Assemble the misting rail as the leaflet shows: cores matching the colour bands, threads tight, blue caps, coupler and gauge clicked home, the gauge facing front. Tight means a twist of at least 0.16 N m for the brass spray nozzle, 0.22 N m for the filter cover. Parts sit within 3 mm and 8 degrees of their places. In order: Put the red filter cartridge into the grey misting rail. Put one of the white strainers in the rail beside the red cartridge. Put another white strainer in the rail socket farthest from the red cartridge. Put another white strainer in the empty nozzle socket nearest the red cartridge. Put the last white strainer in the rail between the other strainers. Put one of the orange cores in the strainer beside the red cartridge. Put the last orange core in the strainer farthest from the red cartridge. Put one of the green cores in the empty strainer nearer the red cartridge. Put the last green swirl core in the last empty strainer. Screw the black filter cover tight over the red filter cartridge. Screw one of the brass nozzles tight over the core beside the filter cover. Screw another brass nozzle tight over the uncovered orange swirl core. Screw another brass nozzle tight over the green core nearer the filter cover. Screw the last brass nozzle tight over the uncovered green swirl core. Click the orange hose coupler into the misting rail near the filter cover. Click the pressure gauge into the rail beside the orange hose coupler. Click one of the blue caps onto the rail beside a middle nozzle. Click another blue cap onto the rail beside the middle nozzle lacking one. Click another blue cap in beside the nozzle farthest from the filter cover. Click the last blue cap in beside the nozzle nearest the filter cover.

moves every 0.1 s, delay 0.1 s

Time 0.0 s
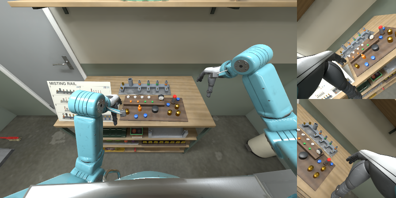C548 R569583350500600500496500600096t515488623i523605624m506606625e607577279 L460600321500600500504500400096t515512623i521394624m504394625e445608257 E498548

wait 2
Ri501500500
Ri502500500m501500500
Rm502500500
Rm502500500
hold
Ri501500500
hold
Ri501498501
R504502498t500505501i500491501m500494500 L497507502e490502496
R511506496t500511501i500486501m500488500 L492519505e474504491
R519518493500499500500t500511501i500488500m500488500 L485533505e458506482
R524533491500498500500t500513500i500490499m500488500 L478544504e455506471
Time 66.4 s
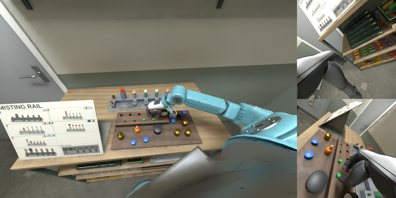C545 R506624340500600500406500535021t515529624i523565626m507565625e596578307 L399669205500600500550500413096t515512623i521394624m504394625e435573136 E470546

hold
hold
R500506501
R499512501
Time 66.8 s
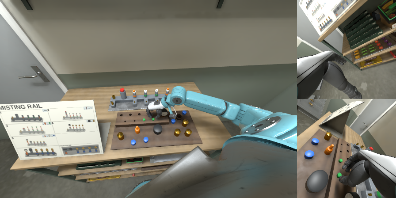C545 R506625340500600500406500535021t515529624i523565626m507565625e596579307 L399669205500600500550500413096t515512623i521394624m504394625e435573136 E470546

R499514500
R500513500
R500511501
R500508501
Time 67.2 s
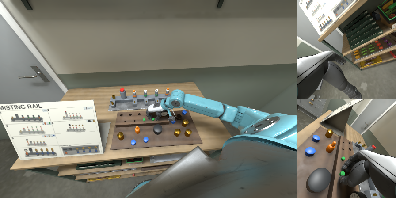C545 R506631341500600499406500535021t515529624i523565626m507565625e596581306 L399669205500600500550500413096t515512623i521394624m504394625e435573136 E470546

hold
hold
Rt501502500i500497500m500498500
R501501500500499500500t501505500i500495500m500496500
hold
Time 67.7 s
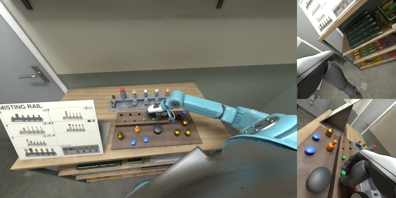C545 R506632341499600500406500535020t515529624i523564626m507564625e595582306 L399670205500600500550500413096t515512623i521394624m504394625e435573137 E470546

R501501500500500499500t500504500i500494499m500496500
R500501499t500504500i500494499m500496500
Rt500504500m500496500
Rt500499500i500501500m500496500
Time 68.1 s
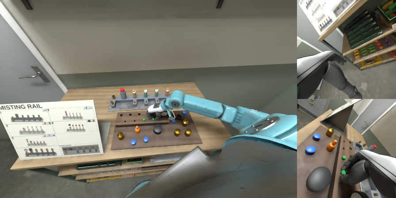C545 R506632341500600500406500534011t515533624i524558625m507559625e595581306 L399670205500600500550500413096t515512623i521394624m504394625e435573137 E470546

Ri500501500m500495500
Rt501505498i499497499m500499499
R501499500t501510497i499494498m499498498
R501490500t501515496i499493498m499497498
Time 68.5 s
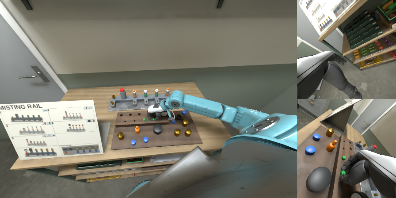C545 R506632341500600500406500534010t515532624i524558625m507557625e595582306 L399670205500600500550500413096t515512623i521394624m504394625e435573136 E470546

R499478502t501510498i499496499m500498499
R497466509t501508498i499495499
R495459519m500497498
R493461532
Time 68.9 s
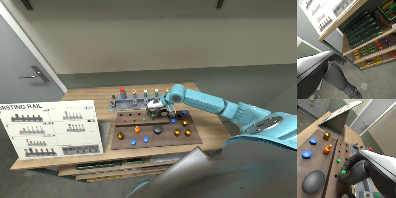C545 R505622343500600500406500534008t515535624i524559626m507558625e595579308 L399669205500600500550500413096t515512623i521394624m504394625e435573137 E470546

R490467542
R488474548t501508498i499494498m500497499
R487481551t502510497i499493497
R487487553t502511497i498493497m500496499
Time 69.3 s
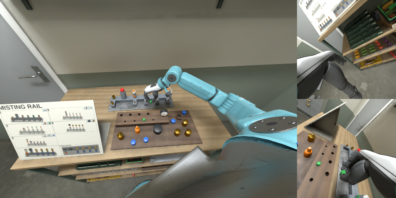C545 R501609361500600499406500534008t515535624i524558626m506557624e586576318 L399669205500600500550500413096t515512623i521394624m504394625e435573136 E470546

R486491554
R486496555
R487502553
R490509541
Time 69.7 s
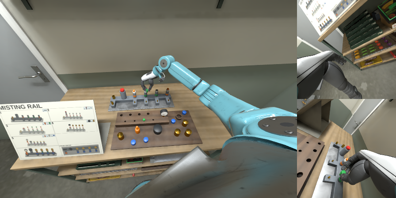C545 R495606384500600499406501534008t515535624i524558625m506557625e569573327 L399669205500600500550500413096t515512623i521394624m504394625e435573136 E470546

R494514527502501500500
R497513514
R500509505
R501504501
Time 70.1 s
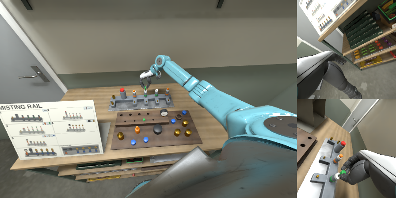C545 R493610394500600500406500535008t515535624i524558625m506557625e557571331 L399669205500600500550500413096t515512623i521394624m504394625e435573136 E470546

hold
hold
R500504500500500501500
R500507501499500501500
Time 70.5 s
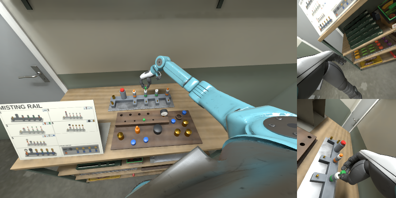C545 R493611394500600500406500535008t515535624i524558625m506557625e557571331 L399669205500600500550500413096t515512623i521394624m504394625e435573136 E470546

R500509501499500501500
R500508501
R500509500
R500507500
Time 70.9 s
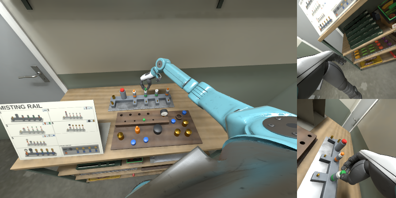C545 R493614394499600499406499535008t515535624i524558625m506557625e557572330 L399669205500600500550500413096t515512623i521394624m504394625e435573136 E470546

R500505500
R500504500
hold
hold
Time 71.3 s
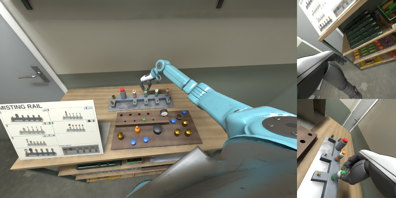C545 R493616394499600499406499535008t515535624i524558625m506557625e556573330 L399669205500600500550500413096t515512623i521394624m504394625e435573136 E470546

Rt501508498i499494499m500497499
Rt500503499i500498499m500499499
Rt500499500i500501500m500501500
Rt500499500m500502500
Rt500498500i500502500m500502500
R500499500t500498500i500503500m500503500
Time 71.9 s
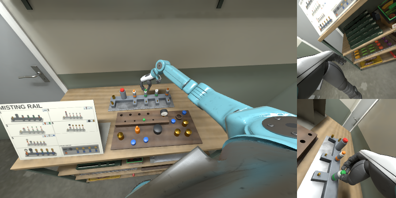C545 R493617394499600499406499535010t514533624i524560626m506558625e556573330 L399670205500600500550500413096t515512623i521394624m504394625e435573136 E470546

R500489500500499500500t500495500i500505500m500506500
R500479498t501496500
R499474487
R499476474
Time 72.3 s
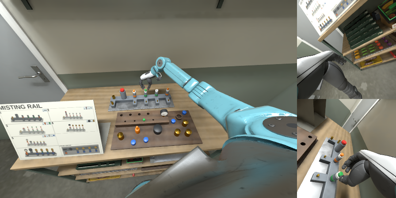C545 R493612394499600499406499534019t514529624i524564626m506563625e557572330 L399669205500600500550500413096t515512623i521394624m504394625e435573136 E470546

R499485459
R499495449
R498503444
R498508443499500499500
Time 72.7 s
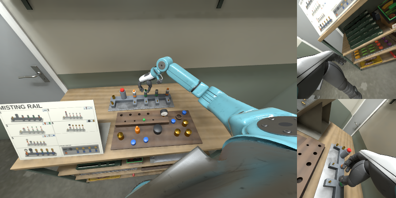C545 R493606378499600500406499534021t515529624i524565626m506565625e568575327 L399669205500600500550500413096t515512623i521394624m504394625e435573136 E470546

R498514444
R498519446
R498524448500500500500
R498529453
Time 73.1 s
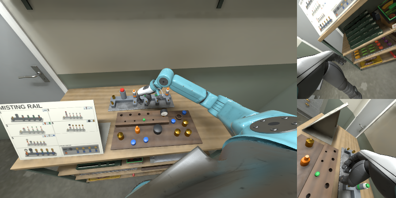C545 R492612352500600500406500534021t515529624i524565626m506565625e578580319 L399669205500600500550500413096t515512623i521394624m504394625e435573136 E470546

R499530466
R499527480
R500519491
R500511498
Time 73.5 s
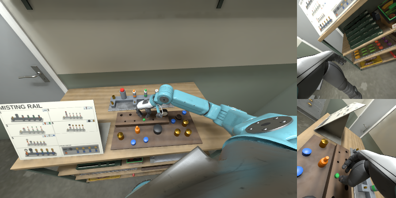C545 R491624340500600500406500534021t515529624i524565626m506565625e582586312 L399669205500600500550500413096t515512623i521394624m504394625e435573136 E470546

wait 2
R500500500
hold
R500501500
R499506500
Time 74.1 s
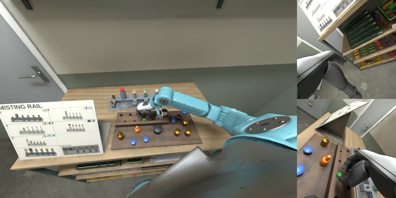C545 R491625339500600500406500534021t515529624i524565626m506565625e583587311 L399669205500600500550500413096t515512623i521394624m504394625e435573136 E470546

R498511500
R499514500
R500514500
R500511500
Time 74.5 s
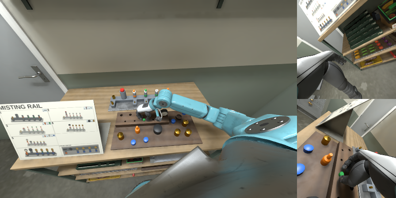C545 R491630339500600500406500534021t515529624i524565626m506565625e582588310 L399669205500600500550500413096t515512623i521394624m504394625e435573136 E470546

R500507500
R500504500
hold
Rt500501500
hold
Rt500504500i500497500m500498500
R501501501t500506500i500494500m500496500
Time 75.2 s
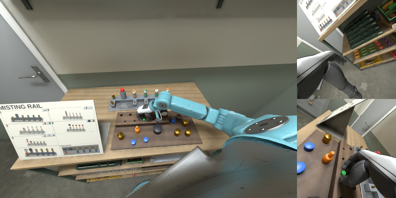C545 R491632340500600500406500534021t515528624i524565626m506565625e582589309 L399670205500600500550500413096t515512623i521394624m504394625e435573137 E470546

hold
Rt500506500i500494500m500496501
Rt500506500i500494500m500496501
Ri500494500m500495500
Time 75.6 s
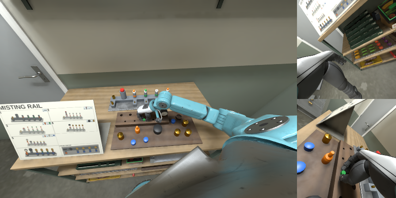C545 R491632340500600500406500534012t515532625i524559626m506560626e582589309 L399669205500600500550500413096t515512623i521394624m504394625e435573137 E470546

Rt500502499i500499499m500494499
Rm500496499
Rt500509498i499495499m500498499
Rt500514496i498493498m500497498
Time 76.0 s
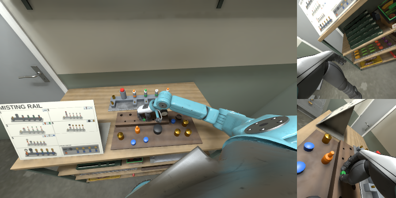C545 R491632340500600500406500534010t516532625i524557625m507557626e582589309 L399670205500600500550500413096t515512623i521394624m504394625e435573137 E470546

R500499500t501518495i498491498m499495497
R500490500t501516495
R501479503
R505470513
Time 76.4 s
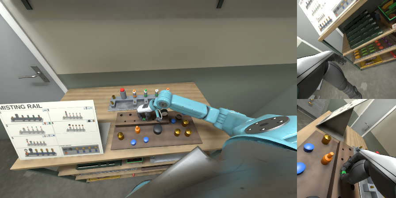C545 R491629340500600500406500534007t515535625i524556626m506558625e582588309 L399669205500600500550500413096t515512623i521394624m504394625e435573136 E470546

R510467524i498492497
R515471537
R519476545
R521481550
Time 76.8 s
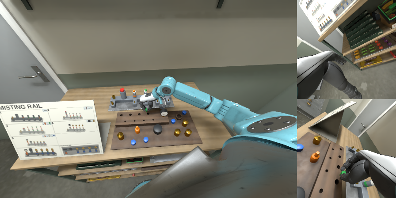C545 R496617352500600500406500534007t515535625i524555626m506558625e584582315 L399669205500600500550500413096t515512623i521394624m504394625e435573136 E470546

R521484551
R521487552
R521490552
R522493553
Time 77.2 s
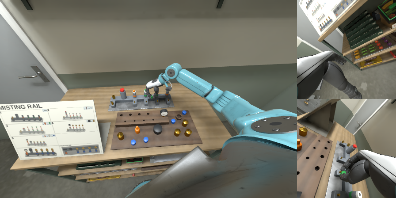C545 R505611373500600500406500534007t515535625i524555626m506558625e582576321 L399669205500600500550500413096t515512623i521394624m504394625e435573136 E470546

R521495551
R518499543
R513503532
R507505517
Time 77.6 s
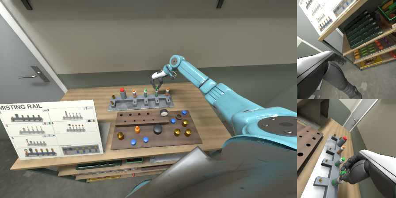C545 R513609393499600499406500534007t515535625i524555626m506558625e574571327 L399669205500600500550500413096t515512623i521394624m504394625e435573136 E470546

R503506506501501499500
hold
hold
hold
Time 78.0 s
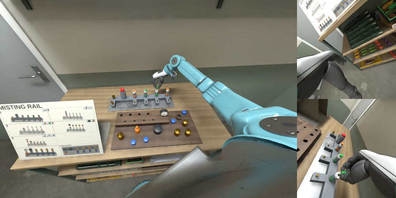C545 R514611396500600500406500535007t515535625i524555626m506558625e571570328 L399669205500600500550500413096t515512623i521394624m504394625e435573136 E470546

R499503500
R498506500499500501500
R498509500
R499510500
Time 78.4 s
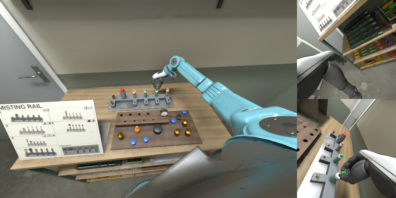C545 R513612396499600499406500535007t515535625i524555626m506558625e571571328 L399669205500600500550500413096t515512623i521394624m504394625e435573136 E470546

R500509500
R500507500
R500505500
R500504500
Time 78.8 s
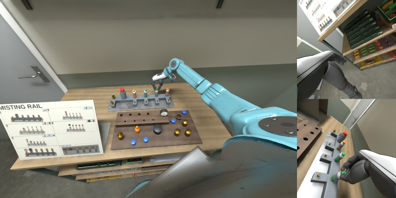C545 R513616396499600499406500535007t515535625i524555626m506558625e570572328 L399669205500600500550500413096t515512623i521394624m504394625e435573136 E470546

Rt503514496i498492497
hold
hold
Rt501507498i499496499m500497499
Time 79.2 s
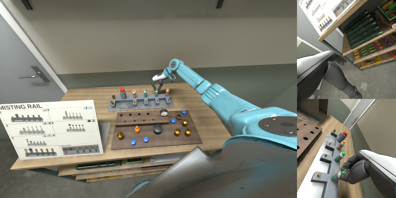C545 R513616396499600499406499535007t515535625i525555626m506557625e570572328 L399670205500600500550500413096t515512623i521394624m504394625e435573136 E470546

Rt499500500i500501500m500500501
R500500500t500499500m500501500
Rt500499500i500502500m500502500
Rt500498500i500502500m500503500
R500499500t500498500i500503500m500503500
R500490500500499500500t500492499i501512499m500509499
R500481498t501489499i499515499m500513499
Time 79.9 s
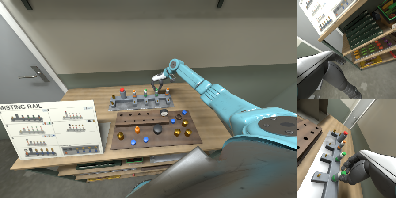C545 R513616396499600499406500535014t514531625i525559626m506561626e570572328 L399669205500600500550500413096t515512623i521394624m504394625e435573136 E470546

R500476489500498500500t501485499i499517499m500517499
R500477477500496500500t500483500i499517500m500517500
R500482463500494500500t500485500i500515500m500515500
R500488453500493500500i500510500m501509500
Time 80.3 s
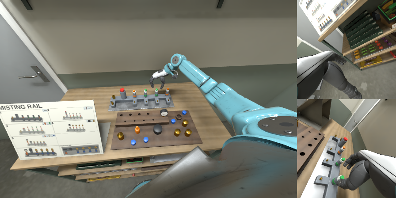C545 R513606389499600500405499531050t515514624i524579625m506580625e575571327 L399669205500600500550500413096t515512623i521394624m504394625e435573136 E470546

R500494448499491500500
R499499447499490500500e530497483
R499504447499489500500
R499507446499489500500
